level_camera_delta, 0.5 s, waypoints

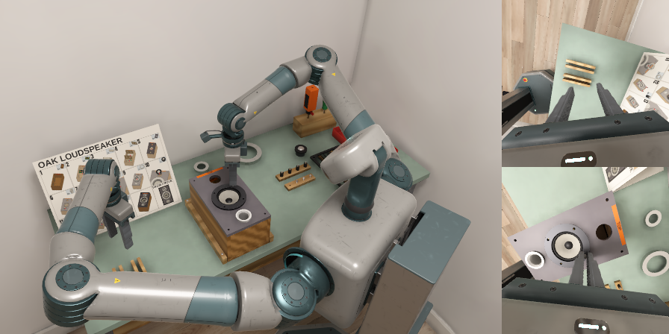R -39 1016 1038, 0 100 0, -1 0 100, 8. L -355 1003 780, 0 100 0, -80 0 60, 56. Base. Camera 1990, 1 68 74, 100 -2 0

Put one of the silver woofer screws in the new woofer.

R500512501500504500498 L500500500500500500500 B500500500
